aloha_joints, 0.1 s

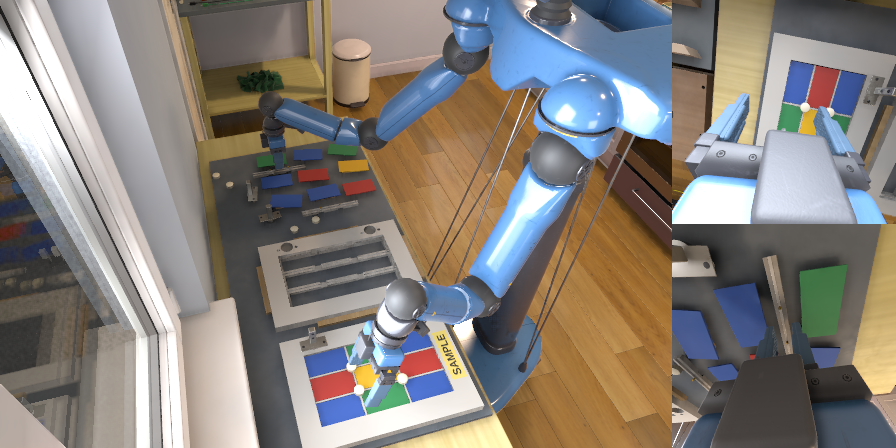R joints 29 32 76 0 -108 -28, 550 -473 56, -1 0 -100, -2 -100 0, 24. L joints 22 18 118 1 -112 -22, 528 397 172, 37 14 -92, 3 -99 -14, 94. Torso joints 665. Base. Camera 701 870 1152, -17 -67 -72, -96 26 -1
[0.390, 0.312, 2.060, 0.011, -1.962, -0.384, 1.00, 0.500, 0.555, 1.319, -0.003, -1.878, -0.481, 0.26, 0.665, 0.000, 0.000, 0.000]

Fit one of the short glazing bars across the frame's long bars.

[0.390, 0.312, 2.060, 0.011, -1.962, -0.384, 1.00, 0.499, 0.543, 1.269, -0.003, -1.815, -0.480, 0.26, 0.665, 0.000, 0.000, 0.000]
